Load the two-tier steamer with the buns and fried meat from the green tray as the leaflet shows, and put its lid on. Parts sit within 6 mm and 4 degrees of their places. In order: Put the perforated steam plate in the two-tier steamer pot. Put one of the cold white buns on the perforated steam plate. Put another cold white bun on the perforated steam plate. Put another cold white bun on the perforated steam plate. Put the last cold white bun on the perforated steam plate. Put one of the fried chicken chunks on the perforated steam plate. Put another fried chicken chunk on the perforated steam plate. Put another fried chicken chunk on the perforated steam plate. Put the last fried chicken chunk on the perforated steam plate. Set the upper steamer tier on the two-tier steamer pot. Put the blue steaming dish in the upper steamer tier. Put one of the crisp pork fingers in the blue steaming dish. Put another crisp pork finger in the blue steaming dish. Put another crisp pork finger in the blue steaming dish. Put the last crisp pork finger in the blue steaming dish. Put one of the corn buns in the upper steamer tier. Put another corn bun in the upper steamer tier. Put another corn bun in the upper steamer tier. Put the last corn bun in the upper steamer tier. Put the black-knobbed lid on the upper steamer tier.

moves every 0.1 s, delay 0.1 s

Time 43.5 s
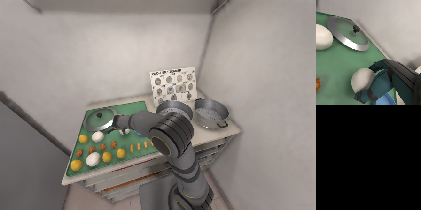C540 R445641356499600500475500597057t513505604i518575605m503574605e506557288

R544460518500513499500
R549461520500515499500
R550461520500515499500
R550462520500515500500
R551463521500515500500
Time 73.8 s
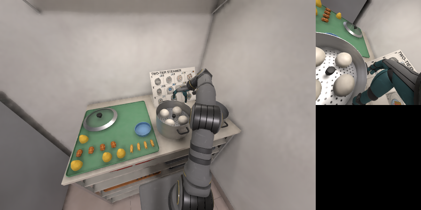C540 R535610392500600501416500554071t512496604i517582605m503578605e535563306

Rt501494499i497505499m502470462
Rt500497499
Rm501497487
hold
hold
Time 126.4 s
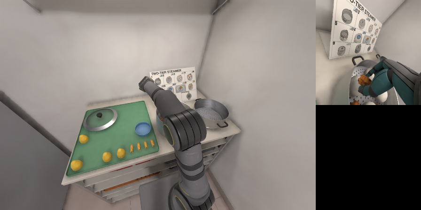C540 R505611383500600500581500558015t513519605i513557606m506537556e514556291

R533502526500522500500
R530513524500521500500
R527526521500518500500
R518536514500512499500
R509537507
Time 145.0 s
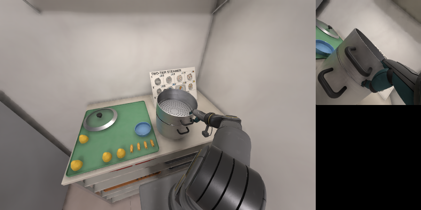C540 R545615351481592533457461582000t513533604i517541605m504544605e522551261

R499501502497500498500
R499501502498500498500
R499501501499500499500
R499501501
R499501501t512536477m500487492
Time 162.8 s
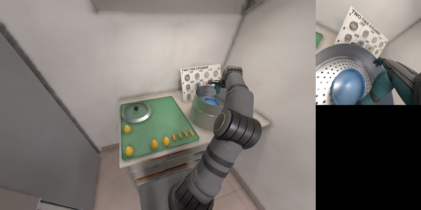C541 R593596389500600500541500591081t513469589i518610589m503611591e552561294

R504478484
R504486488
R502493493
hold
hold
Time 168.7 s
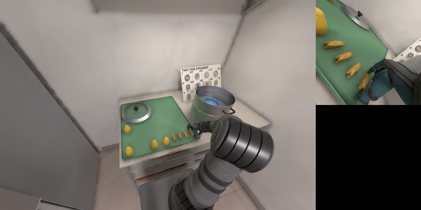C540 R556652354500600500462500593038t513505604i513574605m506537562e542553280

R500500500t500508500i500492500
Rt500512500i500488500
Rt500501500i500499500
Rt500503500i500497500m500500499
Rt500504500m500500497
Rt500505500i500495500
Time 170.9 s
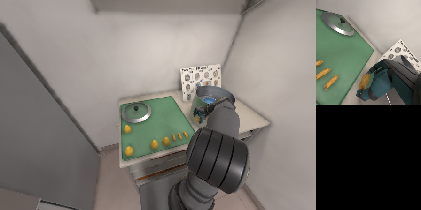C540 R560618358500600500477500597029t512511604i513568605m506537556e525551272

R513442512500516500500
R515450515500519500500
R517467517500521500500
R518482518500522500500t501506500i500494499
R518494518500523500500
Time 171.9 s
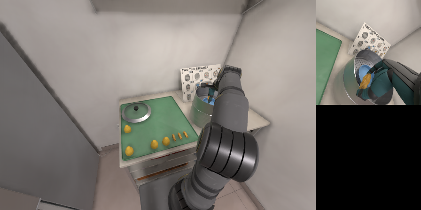C540 R574592372499600500541501591028t513511604i513567605m506537556e535552277

R518508517500523499500
R518511518500523499500
R517515518500523499500
R518518518500523500500
R518519517501523499500e520512524
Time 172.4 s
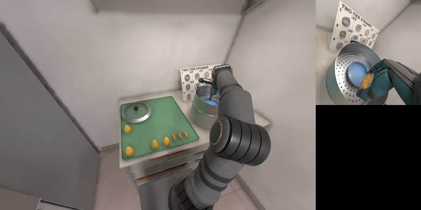C540 R582596379499600499567501574028t513511604i513567605m506537556e543554283

R518519517501523499500
R517519517501522499500
R516519516500521500500
R514517514500519500500
R512515512500516500500
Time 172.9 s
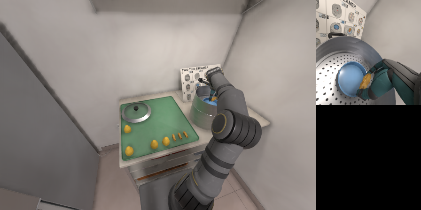C541 R589604386499600500589501546028t513511604i513567605m506537556e551560295

R508513508500510499500
R504513505500505499500
R501509501
R500505500500501500500
hold
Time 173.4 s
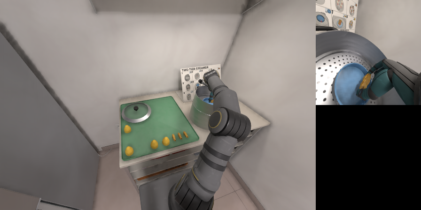C541 R593611389500600500595500532028t513511604i513567605m506537556e553565302

hold
Rt499506500
R499500501
R499506501
R498512501500499500500
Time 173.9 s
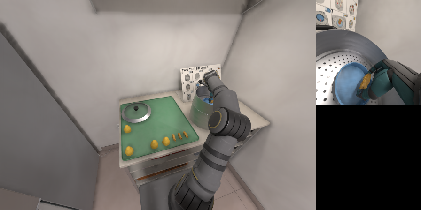C541 R593611389500600500595500531028t512511605i513567605m506537556e553565302

R499516500
R499516500
R500514500
R500512500t501505499i501496500
R500507500t500502500i500499500
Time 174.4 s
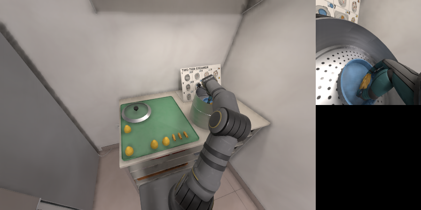C541 R593618389500600500595500532028t512511605i513567605m506537556e553565302

Rt500499500i500501500
Rt500498500i500501500
Rt500498500i500502500
Rt500497500i500502500
Ri500502500
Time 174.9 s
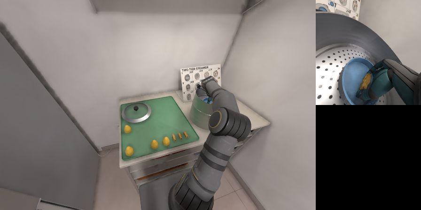C541 R593619389500600500595500532031t512509605i513569605m506537556e553565302

Rm500500501
Rm500500504
Rm500500505
Rt501500500
Rm500500503
hold
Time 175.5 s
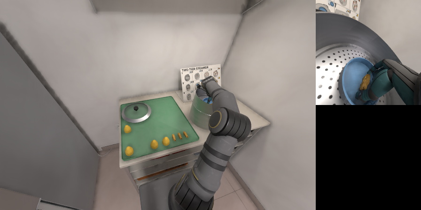C541 R593619389500600500595500532034t512507605i513570605m506537561e553565302

hold
R500492500
R500482500
R500469499
R501460497
R502454493
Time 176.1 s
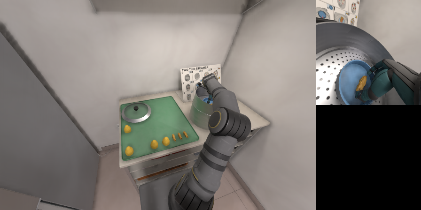C541 R593613389500600500595500532034t513507605i513570605m506537562e553565301

R503453490e500497495
R503457490
R504464491
R503474493
R502482495
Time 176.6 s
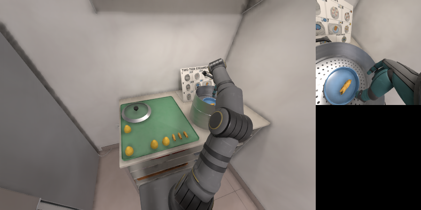C541 R594594386500600500595500532034t513507605i513570605m506537562e552563300

hold
hold
hold
hold
hold
R495499492
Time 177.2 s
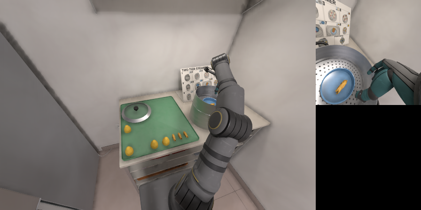C541 R594590384500600500595500532034t513507605i513570605m506537562e552563300

R490499483
R484499473
R482500470
R485500473500500500500
R489499481
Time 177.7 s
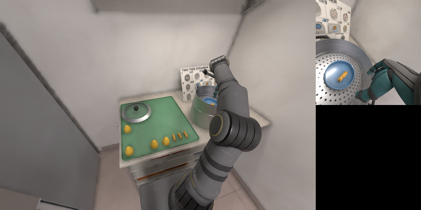C541 R588590374500600500595500532034t513507605i513570605m506537562e545556288

R494499490
hold
hold
hold
hold
B500495500
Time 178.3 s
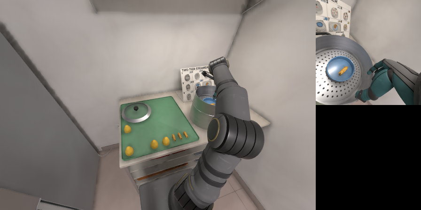C541 R587589371500600500595500532034t513507605i513570605m506537562e542554285

B500487500
B500476500
B500466500
B500456499
B500448499
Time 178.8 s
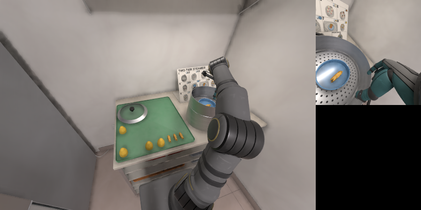C541 R590587371500600500594500533034t513507605i513570605m506537562e544553284

B500441499
B500435500
B500431500
B500428500
B500426499
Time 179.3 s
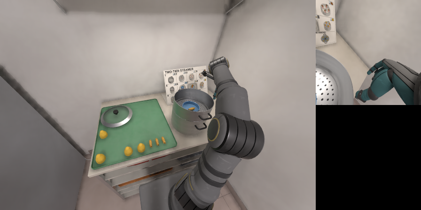C541 R590588374500600500594500533034t513507605i513570605m506537562e543553287

B500426499
B501428499
B501431500
B500435500
B500441499
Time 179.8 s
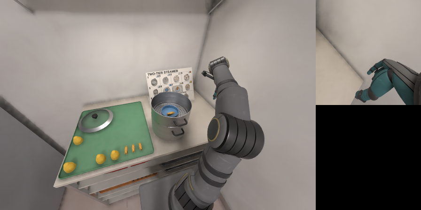C540 R590588372500600500595500533034t513507605i513570605m506537562e543553285

B500449499
B500458500
B500467500
B500477500
B500487500
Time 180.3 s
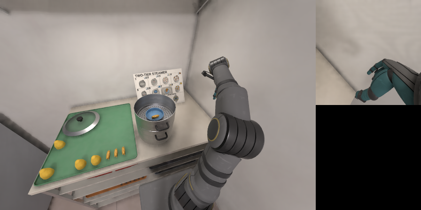C540 R591587373500600500595500533034t513507605i513570605m506537562e546552287

hold
hold
hold
hold
hold
hold
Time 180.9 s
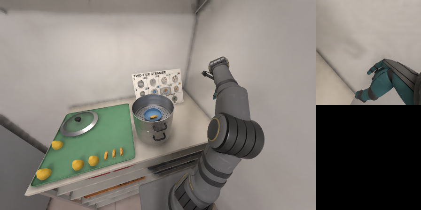C541 R588588370500600500595500531034t513507605i513570605m506537562e543554285

Re496499501
hold
Re492499502
R497500500500499500500t500497500i500504500
R489500497500497500500
R479500493500493500500i500503500
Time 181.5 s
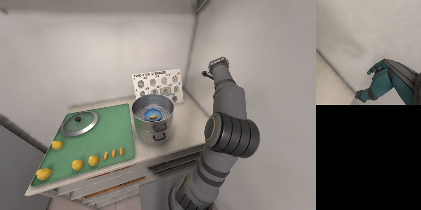C541 R587589370500600500595500532036t513506605i513572605m506537562e540553284

R466500488500489500500
R454500485500485500500
R446500482500483500500
R441500480500482500500
R440501480499481500500e473500462
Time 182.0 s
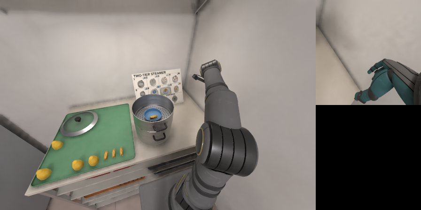C541 R570589364500600501587499550038t513505605i513574605m506537562e527550271

R439501480499481501500
R439501480499480501500
R440501479499481501500
R440501480499481500500
R440501480499481501500
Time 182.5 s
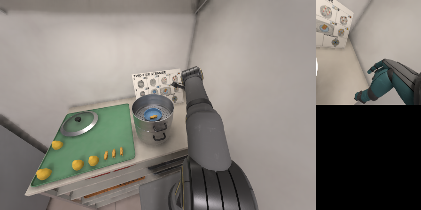C541 R542589355501600500568499573038t513505605i513574605m506537562e518552255

R439500480500480501500
R439500480500480501500
R439500480499480500500
R440501481499481500500
R440501480499481501500
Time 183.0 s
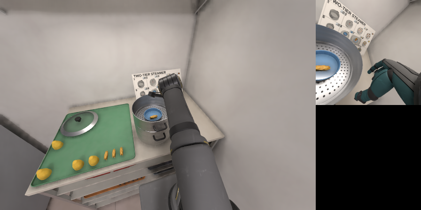C541 R515590346501600500543499590038t513505605i513574605m506537562e518556244

R440501480499481501500
R439501480499480501500
R440502481500480501500e503501497
R440505481500481501500
R441510481500481501500
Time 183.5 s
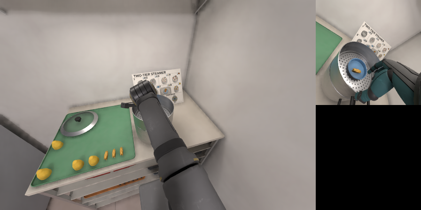C541 R490590338501600500517500599038t513505605i513574605m506537562e520556241

R443518481499482500500
R447526483499483500500
R452535484500484501500
R457543486500486501500
R462549488500487501500
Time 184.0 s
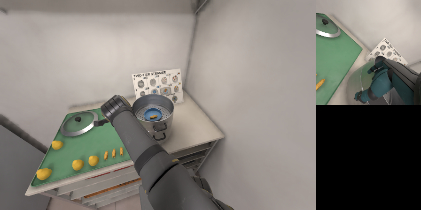C541 R463601329501600500487500599038t513505605i513574605m506537562e520555244

R466552490500489501500
R471553492500490501500
R477551493500492501500
R485546496
R492539498499497501500
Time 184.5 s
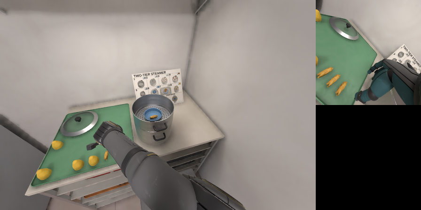C541 R449622324501600500473500596038t513504605i513574605m506537562e516554251

R497529500
R499519501
hold
R501503501
hold
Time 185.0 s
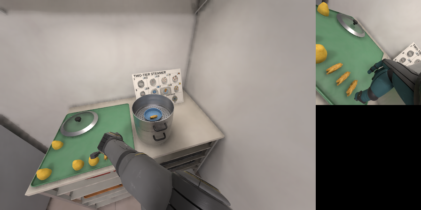C541 R447634323500600500470501595038t513504605i513574605m506537562e512554253

R501500501
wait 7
R501499502
hold
hold
R501500501
hold
hold
R501507500
